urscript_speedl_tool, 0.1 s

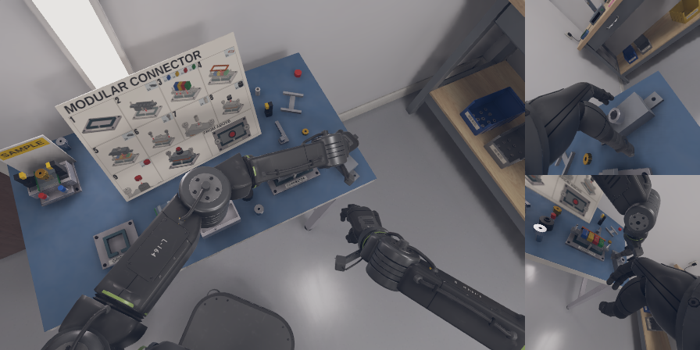R 227 734 149, 0 100 0, -4 0 100, 30, tips 13 18 104, 20 61 105, 5 60 105, -8 34 56, -18 33 51. L 251 818 369, -2 100 7, -74 4 -67, 81, tips 13 7 104, 20 -86 105, 5 -86 105, -8 -34 55, -18 -32 50. Base. Camera 1711, 4 94 35, 100 -4 0

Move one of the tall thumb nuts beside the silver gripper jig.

speedl(in_tool([0.000, 0.000, 0.000, 0.00, 0.00, 0.00]), a=5) # right
rq_move(160) # right
set_thumb([0.000, 0.000, 0.000]) # right
set_index([0.000, 0.000, 0.000]) # right
set_middle([0.000, 0.000, 0.000]) # right
set_ring([0.000, 0.000, 0.000]) # right
set_little([0.000, 0.000, 0.000]) # right
speedl(in_tool([-0.013, -0.008, -0.206, -0.01, 0.03, -0.01]), a=5) # left
rq_move(20) # left
set_thumb([0.001, -0.045, -0.001]) # left
set_index([0.000, 0.035, 0.000]) # left
set_middle([0.000, 0.045, 0.000]) # left
set_ring([0.000, 0.000, 0.000]) # left
set_little([0.000, 0.000, 0.000]) # left
set_base([0.000, 0.000, 0.00])
